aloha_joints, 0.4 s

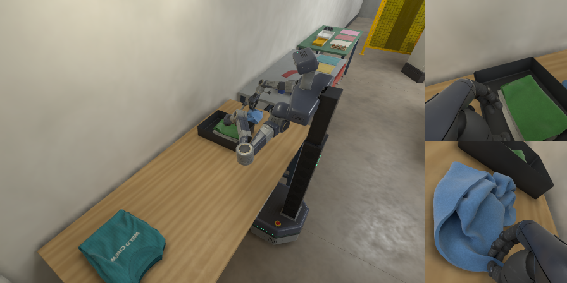R joints 55 71 -93 31 120 -80 -106, 518 -430 815, 0 0 -100, 27 96 0, 3, tips 16 41 121, 23 58 124, 6 59 123, -10 41 57, -21 40 52. L joints 75 80 -89 128 66 -54 67, 418 136 1022, -1 -50 -87, -100 0 0, 36, tips 15 -21 124, 24 -72 125, 6 -72 125, -10 -40 66, -22 -39 60. Torso joints 589. Base. Camera -228 1331 1987, 43 -63 -64, -83 -56 0
[1.311, 1.389, -1.553, 2.229, 1.155, -0.934, 1.162, 0.38, 0.015, -0.021, 0.124, 0.024, -0.072, 0.125, 0.006, -0.072, 0.125, -0.010, -0.040, 0.066, -0.022, -0.039, 0.060, 0.956, 1.237, -1.619, 0.536, 2.093, -1.393, -1.851, 0.03, 0.016, 0.041, 0.121, 0.023, 0.058, 0.124, 0.006, 0.059, 0.123, -0.010, 0.041, 0.057, -0.021, 0.040, 0.052, 0.589, 0.000, 0.000, 0.000]

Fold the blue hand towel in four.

[1.310, 1.389, -1.553, 2.227, 1.155, -0.934, 1.162, 0.37, 0.015, -0.022, 0.124, 0.024, -0.072, 0.125, 0.006, -0.072, 0.125, -0.010, -0.041, 0.066, -0.021, -0.039, 0.060, 0.952, 1.234, -1.618, 0.549, 2.088, -1.383, -1.838, 0.00, 0.017, 0.050, 0.118, 0.022, 0.051, 0.122, 0.006, 0.053, 0.121, -0.010, 0.043, 0.056, -0.021, 0.042, 0.051, 0.589, 0.000, 0.000, 0.000]
